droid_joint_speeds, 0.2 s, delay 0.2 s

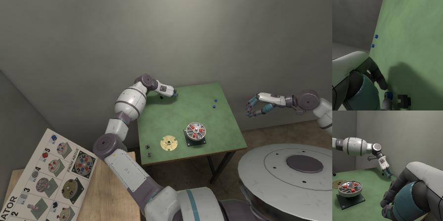R joints 51 76 -21 126 108 -46 -3, 564 -223 185, -8 50 -86, 75 60 28, 0, tips 20 51 153, 30 65 155, 5 64 154. L joints 92 38 -67 69 114 -59 -112, 902 148 11, 52 -27 -81, 40 92 -5, 10, tips 24 -36 133, 26 -80 135, 9 -54 93. Torso joints 427. Base. Camera 45 285 1029, 58 -8 -81, -13 -99 0

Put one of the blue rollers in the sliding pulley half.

[0.00, 0.00, 0.00, 0.00, 0.00, 0.00, 0.00, 1.00, 0.000, 0.000, 0.000, 0.000, 0.000, 0.000, 0.000, 0.000, 0.000, 0.00, 0.00, 0.00, 0.00, 0.00, 0.00, 0.00, 1.00, 0.000, 0.000, 0.000, -0.001, 0.019, 0.000, 0.000, 0.000, 0.000, 0.000, 0.000, 0.000, 0.00]
